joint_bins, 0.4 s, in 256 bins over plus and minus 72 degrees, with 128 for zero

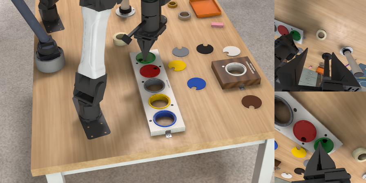R joints 35 16 105 60 90 -8, 296 -141 39, -2 -1 -100, -68 73 0, 0. L joints 45 10 80 80 90 44, 265 50 175, 12 -11 -99, 4 99 -11, 75. Camera -92 -1248 889, 23 72 -65, 94 -34 -5

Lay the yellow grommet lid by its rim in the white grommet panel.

128 128 128 126 128 130 0 128 128 128 128 128 128 255
